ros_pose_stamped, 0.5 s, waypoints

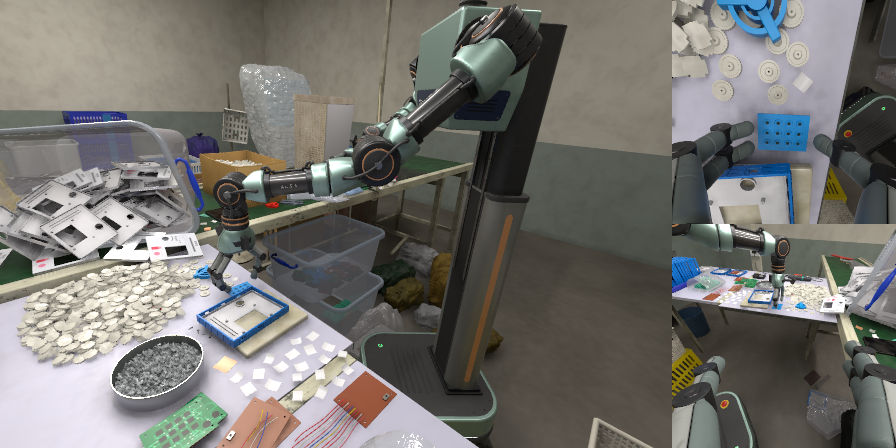R 348 -190 950, 51 73 -46, 84 -54 9, 126, tips 0 -75 146, 12 74 147, -12 74 147. L 603 230 762, 0 0 -100, -71 -71 0, 61, tips 0 39 138, 12 -38 139, -12 -38 139. Camera 407 915 1194, -5 -93 -37, -100 3 5
right_pose: {position: {x: 0.3481, y: -0.1905, z: 0.9500}, orientation: {x: -0.739, y: -0.429, z: -0.473, w: 0.216}}
right_gripper: {position: 0.1261}
right_thumb: {thumb_x: 0.0000, thumb_y: -0.0749, thumb_z: 0.1456}
right_index: {index_x: 0.0115, index_y: 0.0736, index_z: 0.1467}
right_middle: {middle_x: -0.0115, middle_y: 0.0736, middle_z: 0.1467}
left_pose: {position: {x: 0.6030, y: 0.2300, z: 0.7622}, orientation: {x: -0.924, y: 0.383, z: 0.002, w: 0.001}}
left_gripper: {position: 0.0608}
left_thumb: {thumb_x: 0.0000, thumb_y: 0.0394, thumb_z: 0.1381}
left_index: {index_x: 0.0115, index_y: -0.0384, index_z: 0.1390}
left_middle: {middle_x: -0.0115, middle_y: -0.0384, middle_z: 0.1390}

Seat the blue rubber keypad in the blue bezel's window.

right_pose: {position: {x: 0.3481, y: -0.1903, z: 0.9499}, orientation: {x: -0.739, y: -0.429, z: -0.473, w: 0.216}}
left_pose: {position: {x: 0.6039, y: 0.2307, z: 0.7416}, orientation: {x: -0.922, y: 0.387, z: 0.005, w: -0.008}}
left_gripper: {position: 0.0613}
left_thumb: {thumb_x: 0.0000, thumb_y: 0.0396, thumb_z: 0.1381}
left_index: {index_x: 0.0115, index_y: -0.0388, index_z: 0.1390}
left_middle: {middle_x: -0.0115, middle_y: -0.0387, middle_z: 0.1390}
